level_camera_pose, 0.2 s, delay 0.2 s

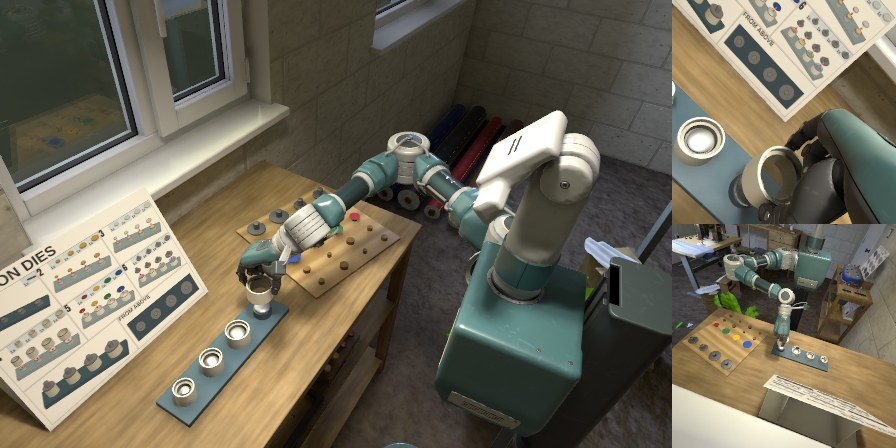R -126 781 688, 0 100 -1, -95 0 30, 36, tips 15 12 124, 15 81 125, 7 45 62, -10 42 56, -22 42 51. Base. Camera 889, 4 65 76, 100 -6 0
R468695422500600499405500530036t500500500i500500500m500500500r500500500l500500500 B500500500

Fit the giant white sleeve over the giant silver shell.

R469699422500600499405500530021t501515498i501485498m500499501
